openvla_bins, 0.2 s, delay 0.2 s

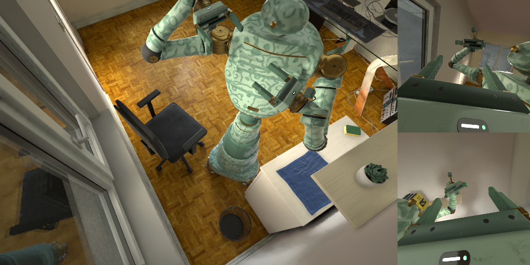R 87 -325 751, 50 80 -32, -87 48 -15, 110. L 215 -185 744, -77 -64 5, 60 -70 38, 93. Camera 2236, -1 -46 -89

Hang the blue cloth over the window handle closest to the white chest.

128 128 128 128 128 128 255 131 142 162 129 127 130 204
